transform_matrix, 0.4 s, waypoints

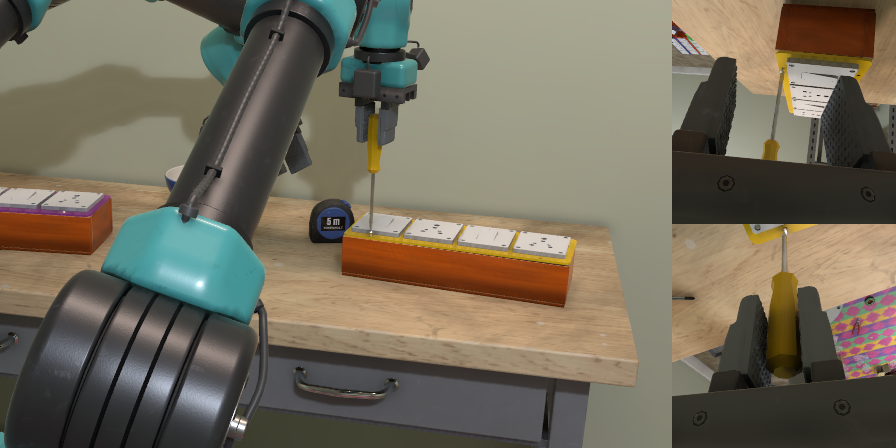R 770 21 215, 0 0 -100, 8 -100 0, 20. L 761 163 147, -4 -53 -85, 100 -2 -4, 57. Camera -400 -595 506, 82 48 -31, 51 -86 3
right matrix: 0.997 0.079 0.002 0.770 0.079 -0.997 0.000 0.021 0.002 0.000 -1.000 0.215; gripper: 0.020
left matrix: -0.004 0.999 -0.045 0.761 0.849 -0.021 -0.529 0.163 -0.529 -0.040 -0.848 0.147; gripper: 0.057

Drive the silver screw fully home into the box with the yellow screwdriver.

right matrix: 0.997 0.079 0.002 0.770 0.079 -0.997 0.000 0.017 0.002 0.000 -1.000 0.214; gripper: 0.000
